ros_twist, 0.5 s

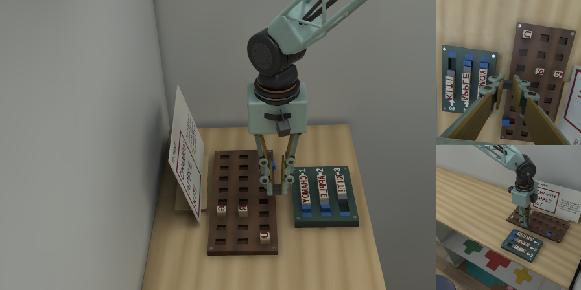R 588 613 961, 0 0 -100, 0 100 0, 19. Base. Camera -440 648 1850, 80 7 -60, 4 -100 -6

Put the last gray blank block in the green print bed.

twist: {linear: {x: -0.030, y: -0.207, z: 0.003}, angular: {x: 0.00, y: 0.00, z: 0.00}}
gripper: {position: 0.011}
cmd_vel: {linear: {x: 0.000, y: 0.000}, angular: {z: 0.000}}
